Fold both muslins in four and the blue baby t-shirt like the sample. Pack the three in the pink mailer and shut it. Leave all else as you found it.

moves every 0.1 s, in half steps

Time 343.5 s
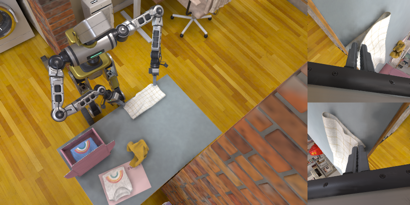C565 R480883419570570484432571515002e387839380 L532884462504570428504428430008e528805561

hold
L500500500500500500506
hold
L500500500500500500497
hold
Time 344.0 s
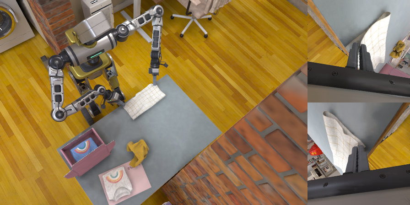C565 R480883419570570484432571515002e387839380 L532884462504570428504428430003e528805561

hold
L500500500500500500506
hold
hold
L500498500500500500507
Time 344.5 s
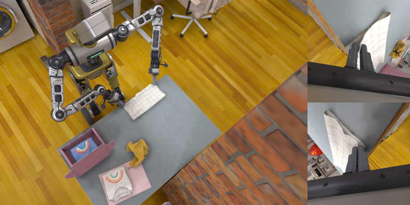C565 R480883419570570484432571515002e387839380 L532883461504569428504428431014e528805561

L500496500
L501494506
L500488514
L499482520e479486521
L497478521
